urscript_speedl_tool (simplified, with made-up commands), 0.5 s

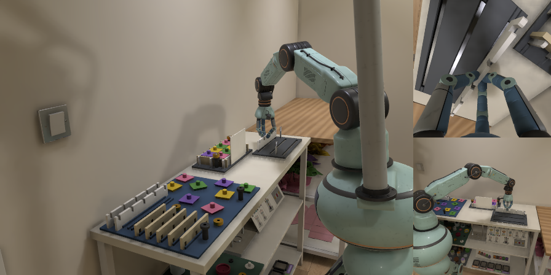R 267 467 1621, 2 100 1, -89 1 46, 2, tips 0 -13 146, 4 4 145, -6 4 145. Base. Camera 537, -1 28 96, 100 4 0

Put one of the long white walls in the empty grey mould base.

speedl(in_tool([0.002, 0.003, 0.025, 0.01, -0.01, -0.02]), a=5)
rq_move(193)
set_thumb([0.000, 0.000, 0.000])
set_index([0.000, 0.000, 0.000])
set_middle([0.000, 0.000, 0.000])
set_base([0.000, 0.000, 0.000])
